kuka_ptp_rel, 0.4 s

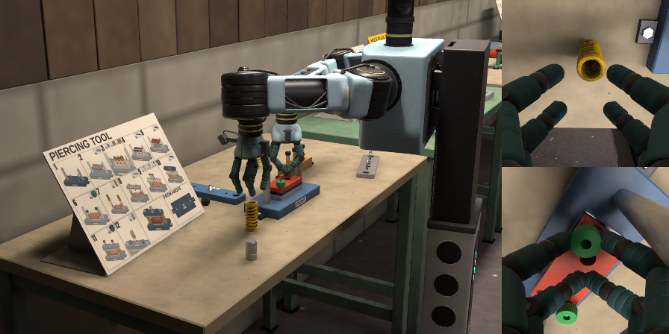R joints 79 40 -93 122 -103 86 57, 365 -97 92, 0 0 -100, -91 -43 0, 18, tips 19 -17 130, 19 18 130, -19 5 126, -19 -6 126. L joints 99 52 -109 127 -92 77 -25, 366 158 119, -1 0 -100, -16 -99 0, 33, tips 19 25 131, 19 -25 131, -19 -25 131, -19 25 131. Torso joints 739. Base. Camera -237 1608 665, 37 -88 -30, -92 -38 -1

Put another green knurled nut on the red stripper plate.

R: PTP_REL {A1 -0.27, A2 -0.21, A3 -0.23, A4 -0.17, A5 -0.39, A6 -0.23, A7 0.10}
R: GRIP(2.8)
R: SET_thumb({thumb_x 0.0, thumb_y 7.4, thumb_z -5.2})
R: SET_index({index_x 0.0, index_y -11.1, index_z -11.0})
R: SET_middle({middle_x 0.0, middle_y -11.8, middle_z -9.3})
R: SET_ring({ring_x 0.0, ring_y 11.1, ring_z -9.0})
L: GRIP(33.6)
